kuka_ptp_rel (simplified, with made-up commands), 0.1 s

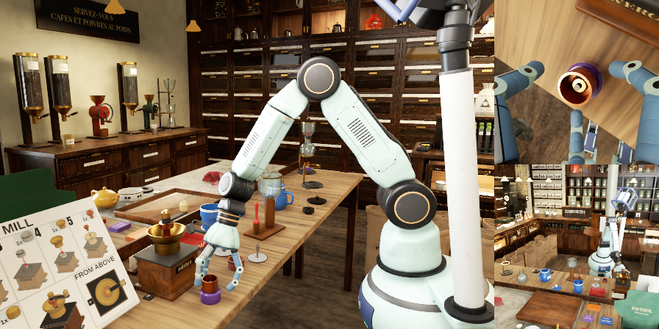R joints 1 22 119 53 27 69, 452 83 53, 21 36 -91, -42 -81 -42, 85, tips 0 -51 147, 44 25 147, -43 25 146. Torso joints 240. Base. Camera 253 912 536, 12 -97 -20, -99 -12 0

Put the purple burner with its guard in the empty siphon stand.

PTP_REL {A1 1.80, A2 0.99, A3 1.30, A4 8.99, A5 2.74, A6 -10.22}
